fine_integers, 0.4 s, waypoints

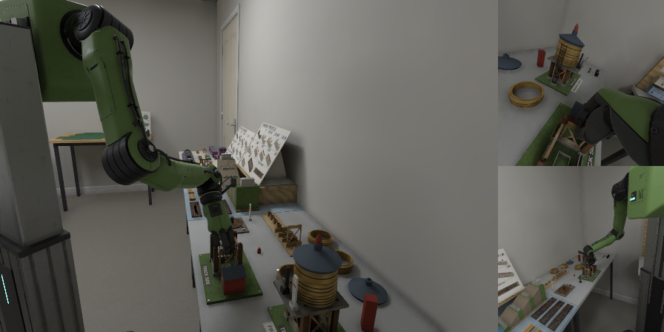R 190 -458 89, 9 -16 -98, -72 -70 5, 0, tips 15 39 124, 24 54 125, 7 54 125, -10 38 59. Base. Camera -397 -837 524, 85 46 -26, 48 -87 3
18981,-45818,8894,27867,-11726,2146,0,1508,3920,12440,2355,5373,12532,672,5389,12518,-992,3753,5867,0,0,0

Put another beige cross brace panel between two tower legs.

19008,-45877,8740,27879,-11718,2143,498,1497,3596,12454,2368,5685,12538,696,5696,12523,-995,3828,5942,-1,0,5
